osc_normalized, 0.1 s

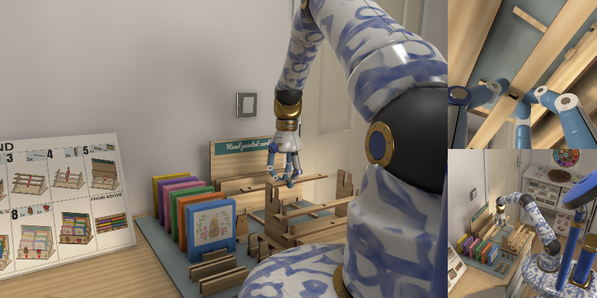R 565 -235 120, 5 -1 -100, 100 1 5, 13, tips 0 -26 146, 4 7 144, -8 6 143. Base. Camera -114 326 382, 86 -47 -19, -48 -88 -1

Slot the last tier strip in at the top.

[-0.096, 0.002, 0.106, -0.003, 0.044, 0.000, 1.00, 0.000, 0.000, 0.000, 0.000, 0.000, 0.000, 0.000, 0.000, 0.000, 0.000, 0.000, 0.000]
